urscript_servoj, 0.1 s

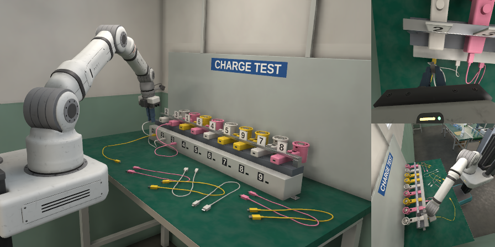R joints -29 56 65 -6 52 32, 702 330 123, 16 0 -99, -1 -100 0, 11. Torso joints 533. Base. Camera -308 -822 472, 72 66 -23, 68 -73 2
servoj([-0.4984, 0.9719, 1.1298, -0.0982, 0.9011, 0.5609])
rq_move(229)
set_torso([0.533])
set_base([0.000, 0.000, 0.0000])

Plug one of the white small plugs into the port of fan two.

servoj([-0.4871, 1.0079, 1.0572, -0.1132, 0.9411, 0.6946])
rq_move(255)
